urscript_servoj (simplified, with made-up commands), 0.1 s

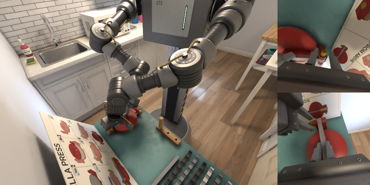R joints 81 -7 -127 96 -75 -49 31, 520 -48 66, 64 -8 -76, -14 -99 -1, 16. L joints 74 -2 -96 50 -58 -4 41, 620 -26 67, 13 -28 -95, 98 -13 17, 36. Torso joints 884. Base. Camera 796 328 627, -56 -49 -67, -61 79 -7
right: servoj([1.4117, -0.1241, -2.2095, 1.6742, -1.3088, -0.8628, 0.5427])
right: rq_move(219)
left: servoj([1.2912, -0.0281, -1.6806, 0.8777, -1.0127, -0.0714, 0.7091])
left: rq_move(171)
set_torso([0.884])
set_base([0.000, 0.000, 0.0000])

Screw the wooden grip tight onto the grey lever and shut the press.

right: servoj([1.4107, -0.1276, -2.2105, 1.6737, -1.3156, -0.8662, 0.5503])
right: rq_move(254)
left: servoj([1.3347, 0.0505, -1.6651, 1.0444, -1.0603, -0.0998, 0.7830])
left: rq_move(152)
set_base([0.000, 0.000, -0.0001])
